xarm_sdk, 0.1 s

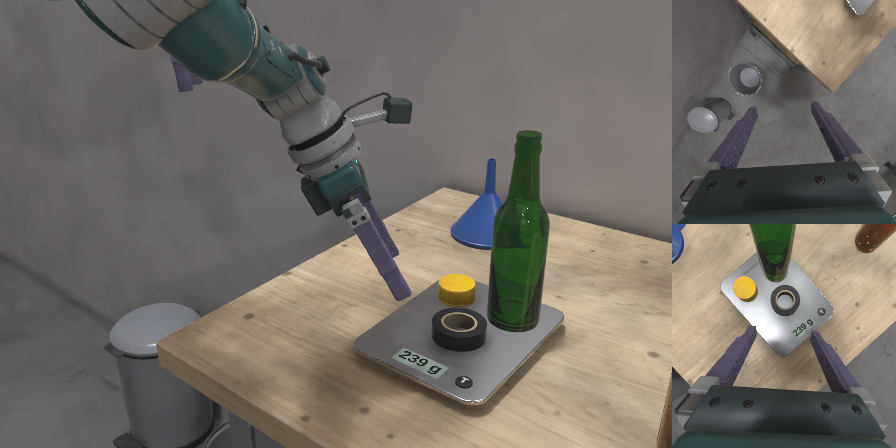R 209 -393 113, 31 -31 -90, -72 -70 0, 80. L 237 -29 273, 0 -15 -99, -71 -70 11, 80. Camera -292 -763 446, 68 61 -41, 66 -75 -4
right.set_servo_cartesian([209.0, -392.7, 113.4, -179.8, -26.2, -46.0])
right.set_gripper_position(850)
left.set_servo_cartesian([236.6, -28.9, 273.1, 173.8, -6.1, -44.5])
left.set_gripper_position(850)

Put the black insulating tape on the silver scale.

right.set_servo_cartesian([183.2, -367.4, 133.4, -179.8, -26.1, -46.3])
left.set_servo_cartesian([236.7, -28.9, 273.1, 173.9, -6.2, -44.5])
